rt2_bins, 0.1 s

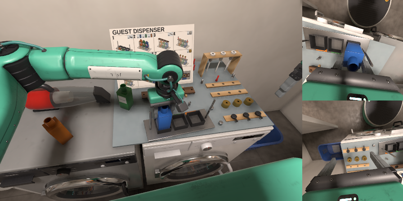R 351 -537 244, 0 0 -100, 0 100 0, 110. L 431 -126 127, 1 0 -100, -2 100 0, 50. Base. Camera 130 -19 567, 64 -13 -76, -20 -98 0

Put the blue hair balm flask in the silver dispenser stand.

0 128 128 128 128 128 128 0 128 128 126 128 128 128 167 128 128 128
